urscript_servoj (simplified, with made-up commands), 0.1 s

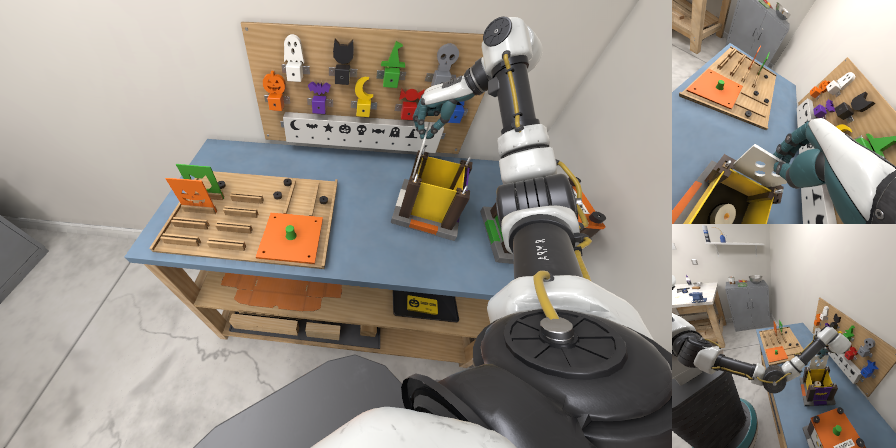R joints 50 55 70 77 -99 -46, 500 -538 261, 4 4 -100, 77 63 6, 0, tips 16 41 124, 25 53 125, 8 54 124, -9 41 58, -21 38 54. Torso joints 346. Base. Head -29 49. Camera 78 -43 641, 55 -31 -78, -48 -88 1
servoj([0.8670, 0.9681, 1.2148, 1.3357, -1.7285, -0.8078])
rq_move(255)
set_thumb([0.016, 0.041, 0.124])
set_index([0.025, 0.053, 0.125])
set_middle([0.008, 0.054, 0.124])
set_ring([-0.009, 0.041, 0.058])
set_little([-0.021, 0.038, 0.054])
set_torso([0.346])
set_base([0.000, 0.000, 0.0000])
set_head([-0.4990, 0.8514])

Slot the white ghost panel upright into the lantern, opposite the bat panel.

servoj([0.7831, 0.9725, 1.2151, 1.3612, -1.6548, -0.8398])
set_thumb([0.020, 0.077, 0.104])
set_index([0.018, 0.033, 0.115])
set_middle([0.005, 0.038, 0.115])
set_ring([-0.010, 0.040, 0.058])
set_little([-0.020, 0.038, 0.054])
set_head([-0.5002, 0.8485])
